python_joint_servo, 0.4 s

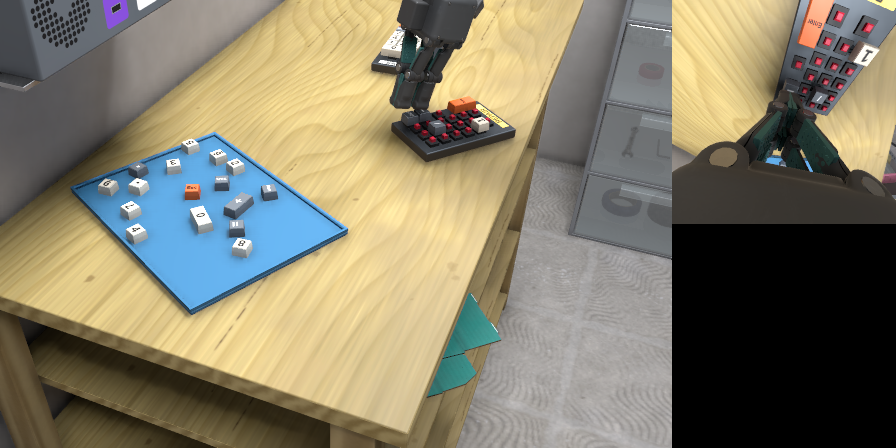R joints 154 41 -15 101 -21 -36 -60, 675 -590 60, 20 17 -96, -65 76 0, 0. Torso joints 546. Camera 555 317 539, 19 -77 -61, -97 -25 1
arm.servo_j([2.681, 0.718, -0.270, 1.769, -0.360, -0.625, -1.055])
arm.gripper.move(0.000)
torso.move(0.546)

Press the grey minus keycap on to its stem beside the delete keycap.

arm.servo_j([2.671, 0.722, -0.267, 1.770, -0.361, -0.614, -1.055])
